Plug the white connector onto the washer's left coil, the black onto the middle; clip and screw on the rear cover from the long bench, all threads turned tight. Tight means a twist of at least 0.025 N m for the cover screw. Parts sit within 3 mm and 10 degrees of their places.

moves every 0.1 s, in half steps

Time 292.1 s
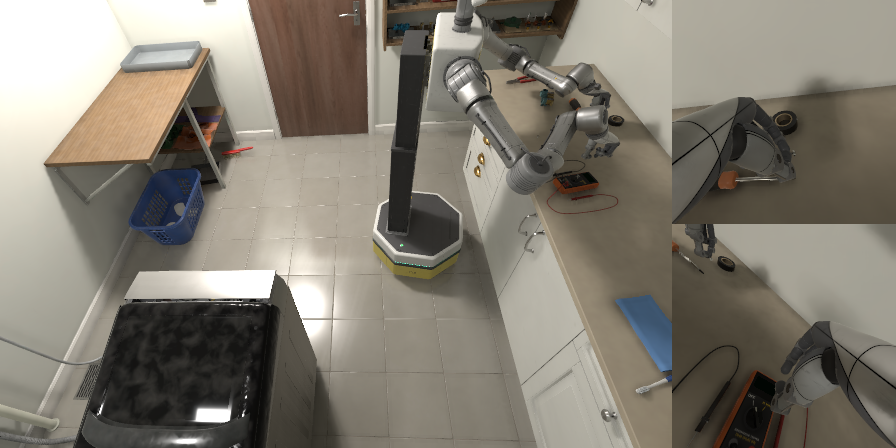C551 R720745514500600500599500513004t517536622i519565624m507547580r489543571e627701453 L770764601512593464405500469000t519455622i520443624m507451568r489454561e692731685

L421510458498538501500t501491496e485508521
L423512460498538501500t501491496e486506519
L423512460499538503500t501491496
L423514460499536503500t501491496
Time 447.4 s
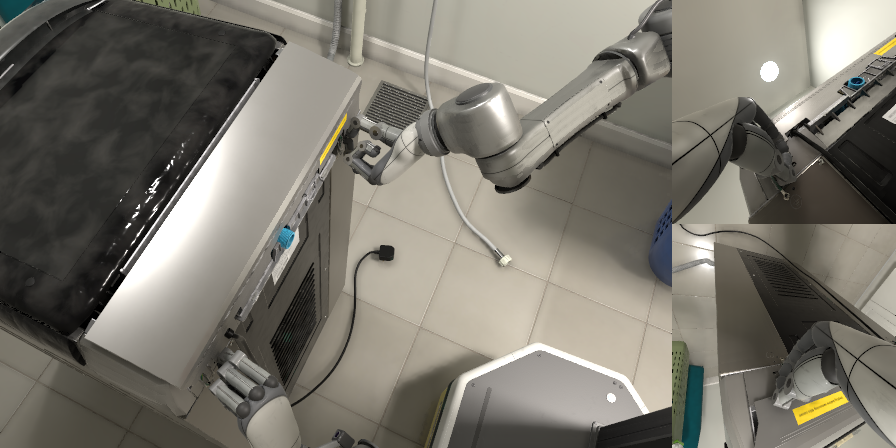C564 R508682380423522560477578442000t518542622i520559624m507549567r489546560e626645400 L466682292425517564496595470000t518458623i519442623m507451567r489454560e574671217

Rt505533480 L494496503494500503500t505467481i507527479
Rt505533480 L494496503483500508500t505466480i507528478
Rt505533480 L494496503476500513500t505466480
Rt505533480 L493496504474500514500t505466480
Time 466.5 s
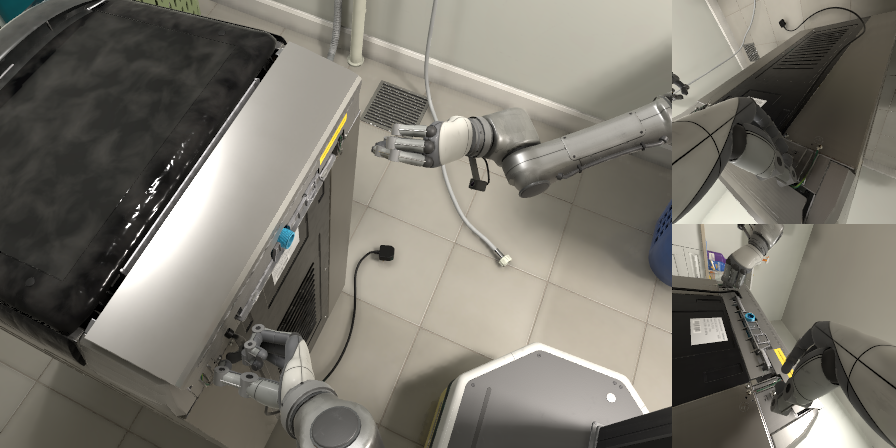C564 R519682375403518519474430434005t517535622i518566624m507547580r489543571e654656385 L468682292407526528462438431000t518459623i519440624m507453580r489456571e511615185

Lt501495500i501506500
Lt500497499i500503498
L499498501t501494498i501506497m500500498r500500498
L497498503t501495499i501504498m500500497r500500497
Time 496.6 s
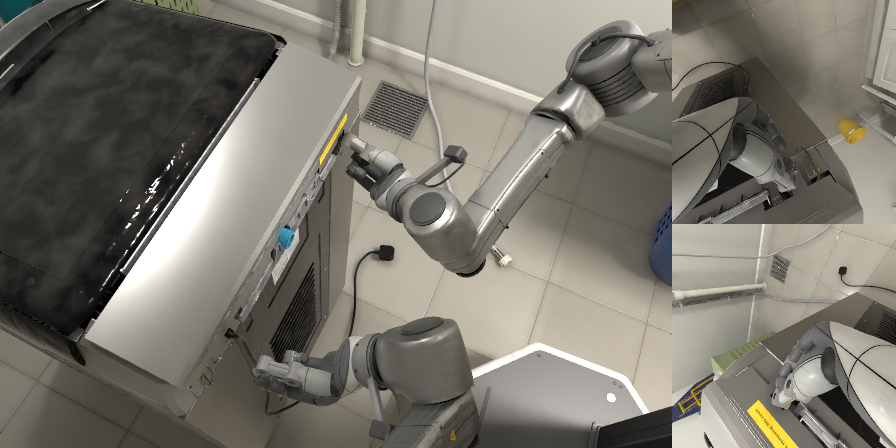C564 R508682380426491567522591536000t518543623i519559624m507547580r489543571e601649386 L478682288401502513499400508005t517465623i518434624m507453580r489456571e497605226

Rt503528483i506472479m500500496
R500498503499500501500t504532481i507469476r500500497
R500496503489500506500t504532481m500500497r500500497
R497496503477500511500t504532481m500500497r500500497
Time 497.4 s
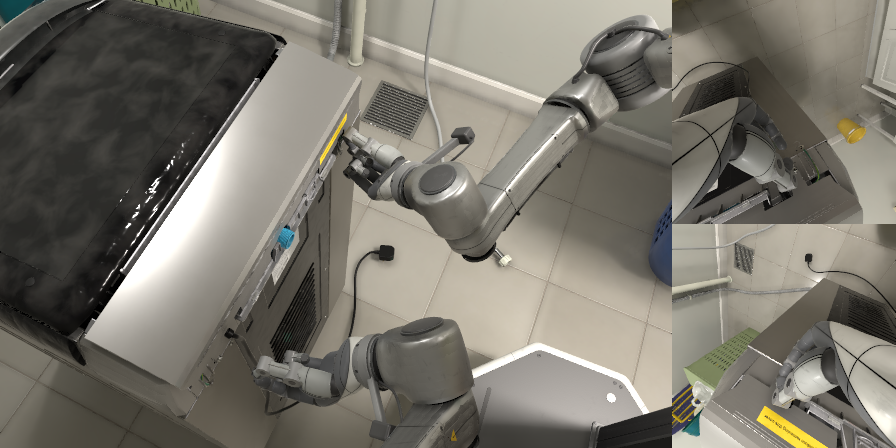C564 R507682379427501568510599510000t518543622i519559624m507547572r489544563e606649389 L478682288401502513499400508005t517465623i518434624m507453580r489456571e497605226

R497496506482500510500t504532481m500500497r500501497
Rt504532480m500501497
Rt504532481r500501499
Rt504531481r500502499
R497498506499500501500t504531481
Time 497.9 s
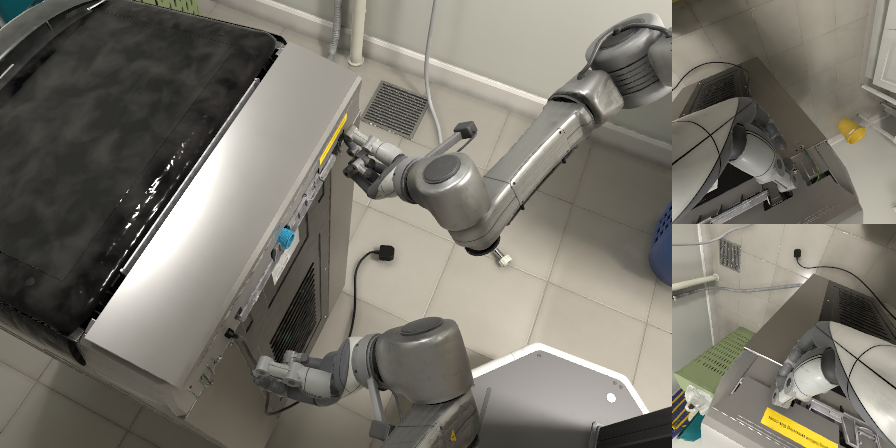C564 R507682379427502568507600504000t518543622i519559624m507548568r489546560e608649390 L478682288401502513499400508005t517465623i518434624m507453580r489456571e497605226

R497496506486500508500t504532480
R497496506473500513500t504532480
R497496506466500517500t504532480
R497494506465498518500t503526484i506472479
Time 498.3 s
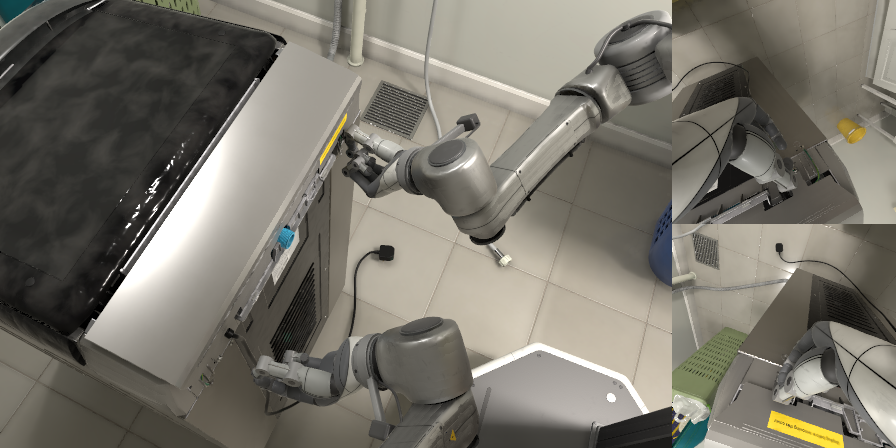C564 R507682380427508568500599488000t519548620i520557622m507548568r489547560e612649392 L478682288401502513499400508005t517465623i518434624m507453580r489456571e497605226

R497492506465498518500t503527484
R497492506466500517500t503527484
R497494506467500518500t503527484
R497494506467500518500t503527484
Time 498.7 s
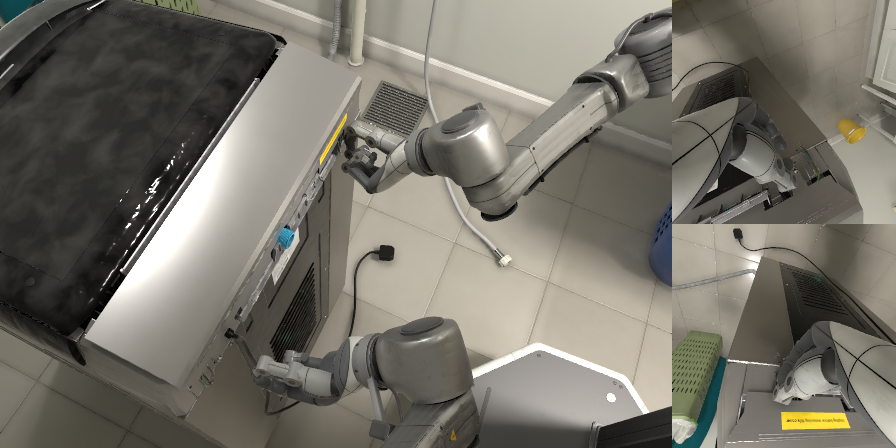C564 R507682379425516564488592464000t519548620i520557622m507548568r489547560e620649394 L478682288401502513499400508005t517465623i518434624m507453580r489456571e497605226

R499494507466500517500t503527484
R499494507467498515500t503527484
R497494506480498511500t503527484
Rt503527484
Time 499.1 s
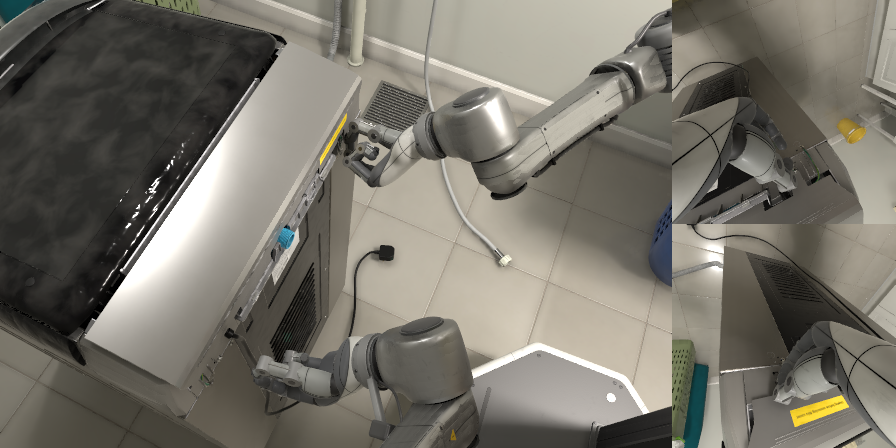C564 R507682380423521560480581445000t519548620i520557622m507548568r489547560e627649396 L478682288401502513499400508005t517465623i518434624m507453580r489456571e497605226

Rt503527484
Rt503527484
Rt503526484 Li500499499
R499496504t501518490i504480487m500500502r500498503 L503490503t499504499i499496499
Rt499502498i500495497m500499507r500499505 L506482509t499507499i499492500
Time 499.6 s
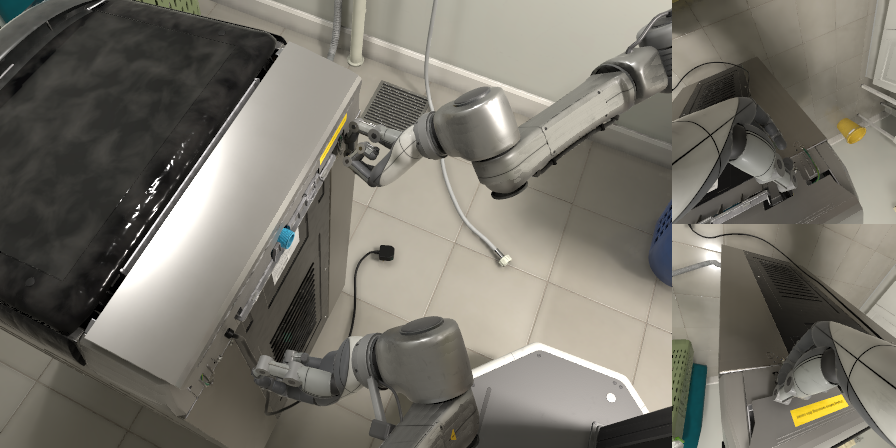C564 R507682380423521560479581445000t519547620i520557622m507548568r489547560e627649396 L478682288401502513499400508006t517465623i518433623m507453580r489456571e497604227

R500496503t498490502i499508502m500500507r500497508 L510470513t499508499i499492500
R503496500t498489502i499509502m500499505r500499506 L513462518
R510498496m500500502r500499506 L511458520
R521498490i499504501m500500502r500499504 L513460518
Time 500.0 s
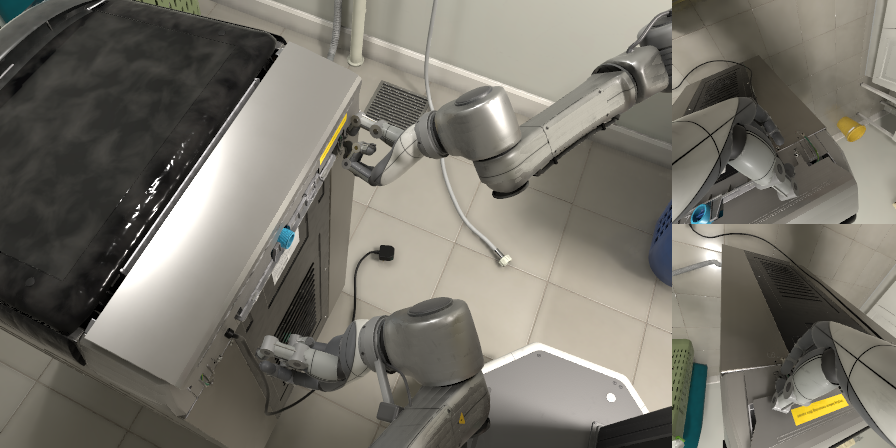C564 R508682380423521560479581445003t518537622i519565623m507547575r489544569e628649396 L480675292401502513499400508018t516473622i517425623m507453580r489456571e496601229

R534498483m500500502 L513458516
R544498479t499498500i499502500m500500502 L514458517
R544490479t499495500i499505500m499500502 L511466514
R540480483t499491500i499508500m499500502 L507476510
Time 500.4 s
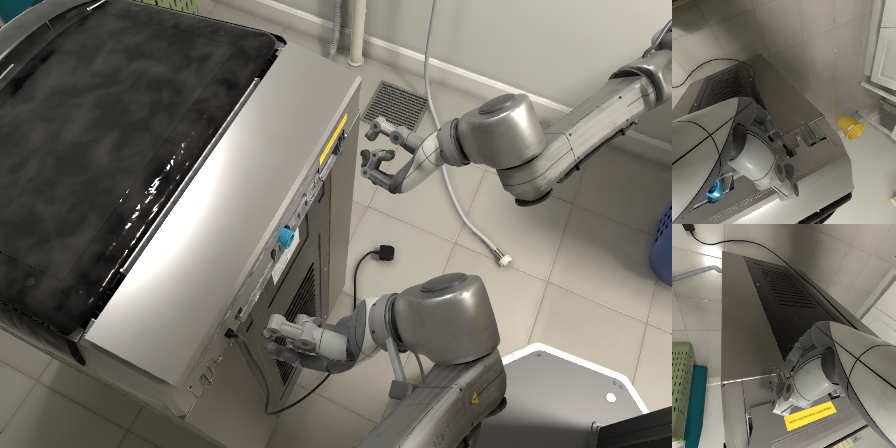C564 R516681376423521560479581445007t517534622i518568624m507547578r489543571e634650396 L482667295401502513499400508018t516473622i517425623m507453580r489456571e495598231

R527460493i499507500m500500502 L503486506
R516444504m500500502
R508434509
R508436509
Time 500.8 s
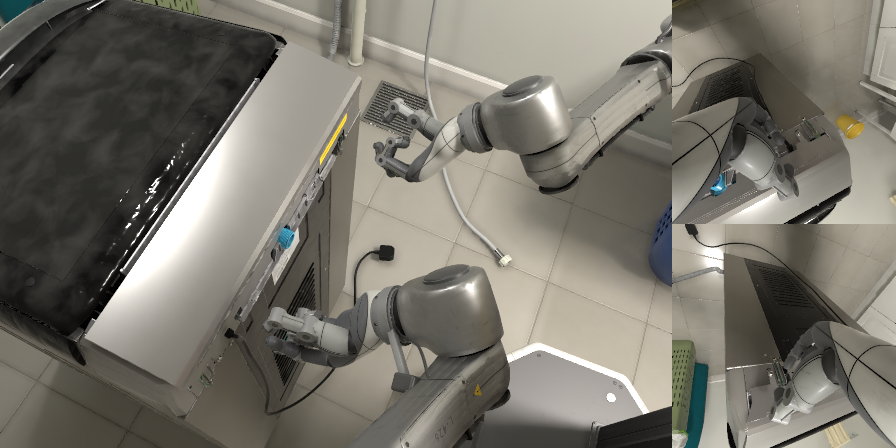C564 R520671376423521560479581445018t516527622i517575624m507547580r489543571e636646400 L482665296401502513499400508018t516473622i517425623m507453580r489456571e495597232

R507446507
R504462504
R501480501
hold
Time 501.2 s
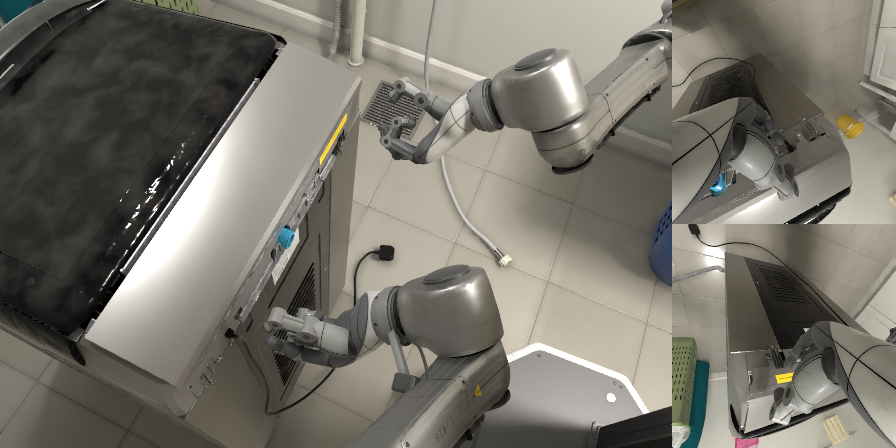C564 R521663378423521560479581445018t516527622i517575624m507547580r489543571e635642403 L482665296401502513499400508018t516473622i517425623m507453580r489456571e495597232

hold
hold
hold
R517498492t500498500i500502500 L516498490t500502500i500498500
R534498483t499495500i499505500e524510490 L534498483t499506500i499495500e501506501
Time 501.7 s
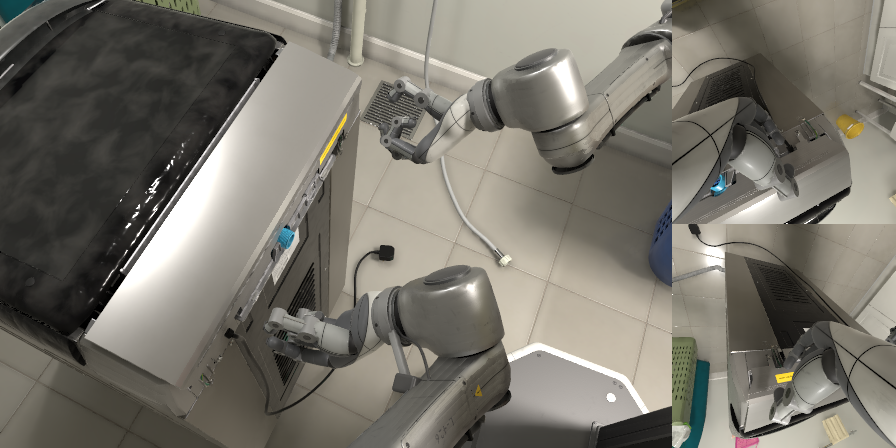C564 R522663377423521560479581445019t516527622i517575624m507547580r489543571e635643403 L483665296401502513499400508018t516474622i517425623m507453580r489456571e495597231

R555498470t499495500 L555500473e504516501
R567498465 L568498466e506522500
R561498471 L561498468i500499500
R544498479t500499500 L544498479
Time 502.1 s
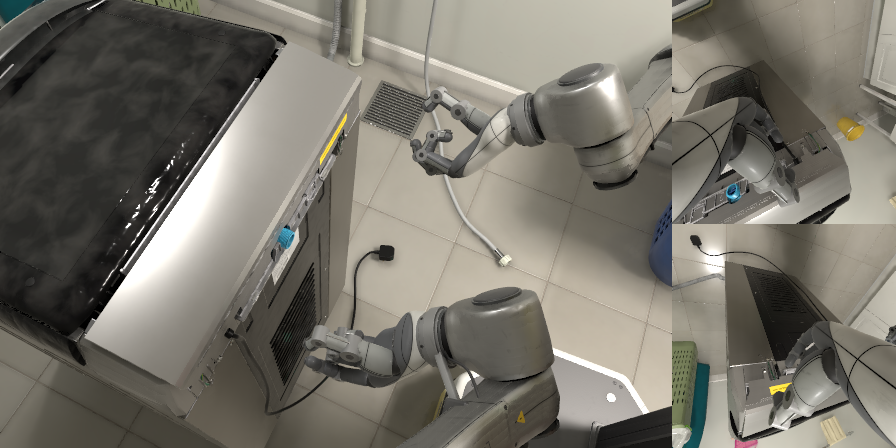C564 R534662371423521560479581445026t515522622i517580624m507547580r489543571e645645400 L496665290401502514499400508026t515479622i517420623m507453580r489456571e496601231

R523500489 L523502489
hold
hold
hold
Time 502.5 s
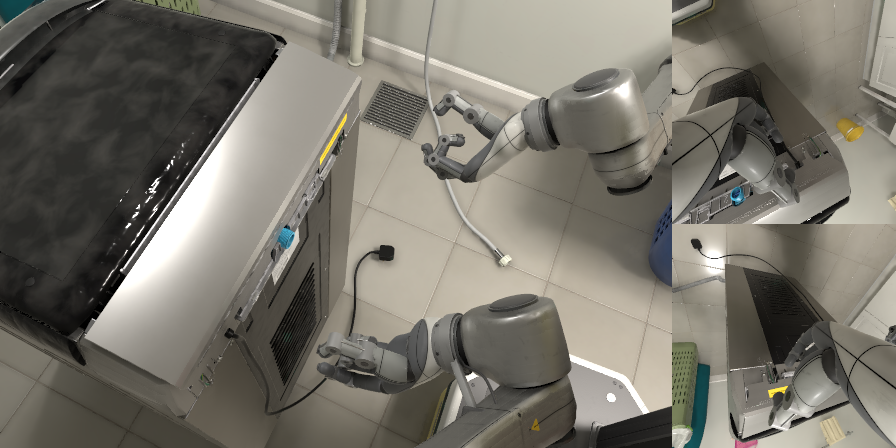C564 R537663370423521560479581445026t515521622i517580624m507547580r489543571e647645400 L498666289401502513499400508026t515479622i517420623m507453580r489456571e497603231

hold
hold
hold
hold
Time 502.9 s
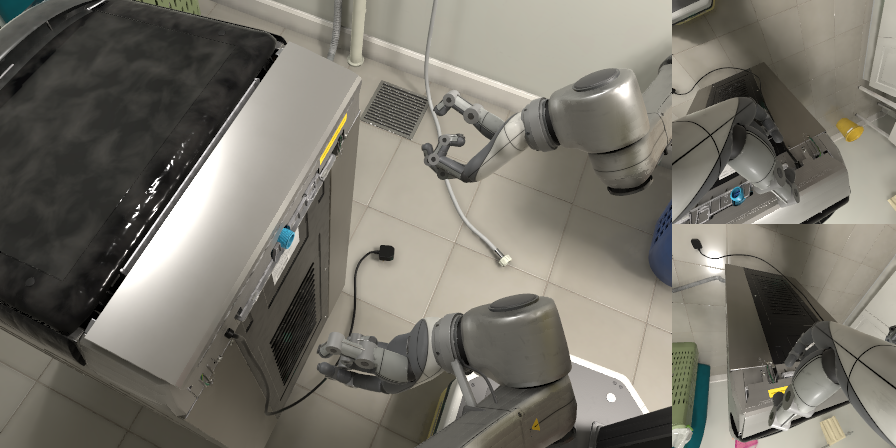C564 R537663370423521560479581445026t515521622i517580624m507547580r489543571e647645400 L498666289401502513499400508026t515479622i517420623m507453580r489456571e497603232

hold
hold
hold
hold
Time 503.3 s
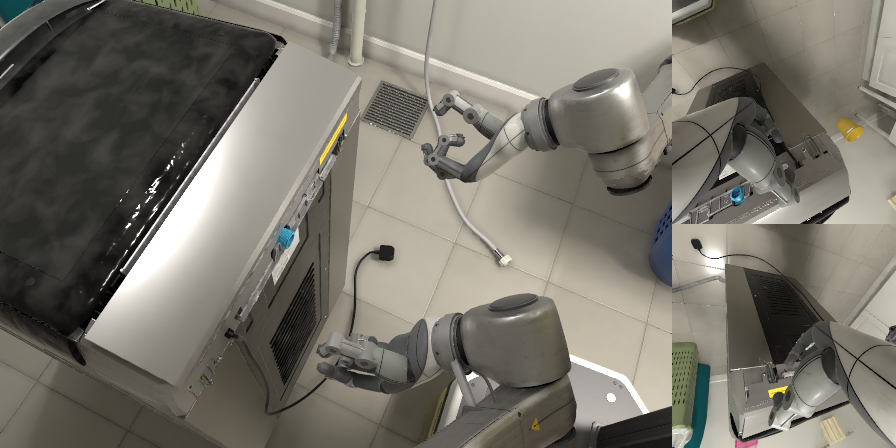C564 R537663370423521560479581445026t515521622i517580624m507547580r489543571e647645400 L498666289401502513499400508026t515479622i517420623m507453580r489456571e497603232

done
